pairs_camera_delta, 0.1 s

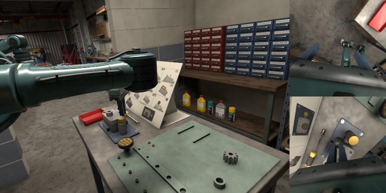R -97 68 735, 10 94 33, -24 34 -91, 9. L -566 -57 842, 10 94 32, 81 11 -57, 110. Base. Camera 376, -10 -94 -33

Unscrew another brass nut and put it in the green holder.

R: rotation rx=-3.2 ry=-28.8 rz=-10.0 grip=-9 | L: position x=+0 y=+0 z=+0 | base forward=+0 left=+0 turn_left=+0.0
